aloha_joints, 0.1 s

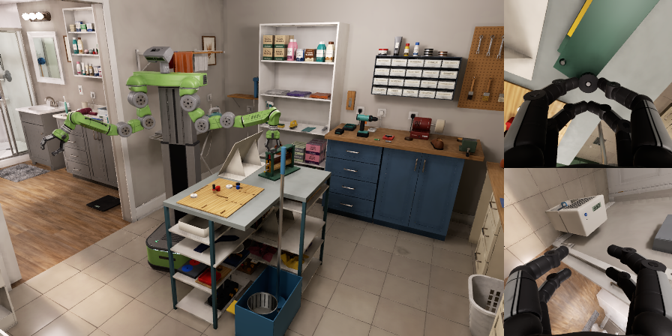R joints 38 -15 82 52 26 -87 25, 546 -553 265, 56 -43 -70, 56 -43 71, 53, tips 19 -34 146, 18 35 146, -18 35 146, -18 -34 146. L joints 98 29 60 16 130 134 -49, 5 747 208, 0 0 -100, -15 99 0, 22, tips 18 19 146, 18 -19 146, -18 -6 142, -18 5 142. Torso joints 759. Base. Camera 2126 1155 896, -91 -24 -35, -25 97 1
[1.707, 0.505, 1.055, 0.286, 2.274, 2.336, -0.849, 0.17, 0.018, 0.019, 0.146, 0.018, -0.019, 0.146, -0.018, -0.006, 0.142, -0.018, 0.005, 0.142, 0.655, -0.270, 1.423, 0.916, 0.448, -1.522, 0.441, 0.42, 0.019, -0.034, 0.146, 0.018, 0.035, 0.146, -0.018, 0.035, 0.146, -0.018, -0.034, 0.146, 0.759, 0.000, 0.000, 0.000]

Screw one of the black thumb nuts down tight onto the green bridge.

[1.711, 0.444, 1.121, 0.286, 2.269, 2.344, -1.391, 0.06, 0.018, 0.011, 0.143, 0.018, -0.009, 0.143, -0.018, -0.008, 0.143, -0.018, 0.007, 0.143, 0.656, -0.266, 1.411, 0.923, 0.448, -1.521, 0.439, 0.42, 0.019, -0.034, 0.146, 0.018, 0.035, 0.146, -0.018, 0.035, 0.146, -0.018, -0.034, 0.146, 0.761, 0.000, 0.000, 0.000]
